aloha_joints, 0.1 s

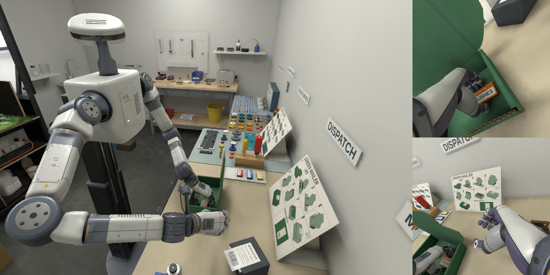R joints 25 63 -47 94 115 -25 4, 542 -246 213, -1 79 -62, 100 1 0, 36, tips 15 21 124, 21 73 125, 4 72 125, -13 73 122, -27 75 109. L joints 22 8 -66 84 -11 -71 69, 459 -38 18, 0 0 -100, -100 0 0, 43, tips 14 -18 124, 21 -75 125, 4 -76 125, -13 -76 122, -28 -73 109. Torso joints 883. Base. Camera 592 -765 812, -15 87 -47, 98 17 1
[0.376, 0.144, -1.152, 1.475, -0.198, -1.240, 1.211, 0.45, 0.014, -0.018, 0.124, 0.021, -0.075, 0.125, 0.004, -0.076, 0.125, -0.013, -0.076, 0.122, -0.028, -0.073, 0.109, 0.439, 1.097, -0.825, 1.648, 2.013, -0.428, 0.069, 0.38, 0.015, 0.021, 0.124, 0.021, 0.073, 0.125, 0.004, 0.072, 0.125, -0.013, 0.073, 0.122, -0.027, 0.075, 0.109, 0.883, 0.000, 0.000, 0.000]

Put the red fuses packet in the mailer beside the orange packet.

[0.379, 0.150, -1.145, 1.517, -0.187, -1.275, 1.195, 0.45, 0.014, -0.018, 0.124, 0.021, -0.075, 0.125, 0.004, -0.075, 0.125, -0.013, -0.075, 0.121, -0.028, -0.073, 0.109, 0.439, 1.097, -0.825, 1.648, 2.013, -0.427, 0.068, 0.38, 0.015, 0.021, 0.124, 0.021, 0.073, 0.125, 0.004, 0.073, 0.125, -0.013, 0.072, 0.121, -0.027, 0.075, 0.109, 0.883, 0.000, 0.000, 0.000]
